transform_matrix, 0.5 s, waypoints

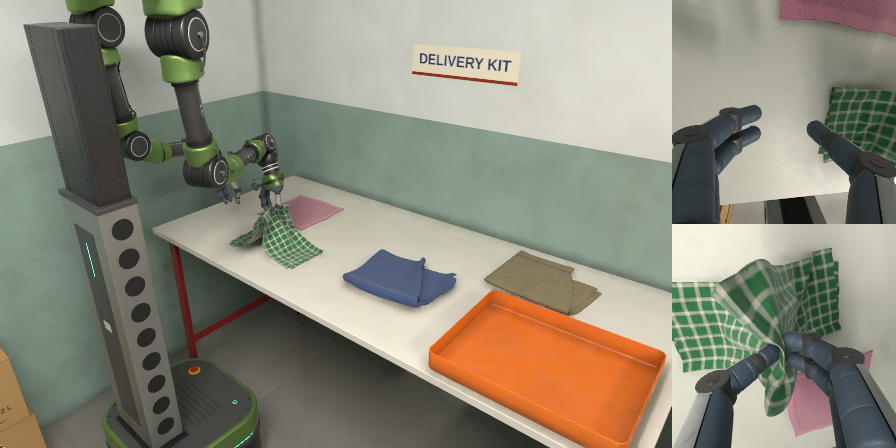R 435 -94 952, 0 22 -98, 3 97 22, 2, tips 0 -11 144, 12 7 145, -12 9 146. L 463 174 907, 9 -19 -98, 4 -98 19, 45, tips 0 31 145, 12 -30 146, -12 -30 146. Base. Camera -662 -1437 1704, 66 61 -43, 67 -74 -2
right matrix: -0.999 0.034 0.001 0.435 0.034 0.975 0.220 -0.094 0.006 0.220 -0.976 0.952; gripper: 0.002; thumb: 0.000 -0.011 0.144; index: 0.012 0.007 0.145; middle: -0.012 0.009 0.146
left matrix: 0.995 0.042 0.092 0.463 0.058 -0.981 -0.187 0.174 0.082 0.191 -0.978 0.907; gripper: 0.045; thumb: 0.000 0.031 0.145; index: 0.012 -0.030 0.146; middle: -0.012 -0.030 0.146
base: 0.000 0.000 0.000

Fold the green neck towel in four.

right matrix: -0.999 0.035 0.010 0.436 0.035 0.881 0.471 -0.093 0.008 0.472 -0.882 1.025; gripper: 0.000; thumb: 0.000 0.013 0.130; index: 0.012 -0.012 0.136; middle: -0.012 -0.012 0.136
left matrix: 0.995 0.042 0.092 0.463 0.058 -0.981 -0.186 0.175 0.083 0.190 -0.978 0.907; gripper: 0.044; thumb: 0.000 0.032 0.145; index: 0.012 -0.030 0.147; middle: -0.012 -0.031 0.146
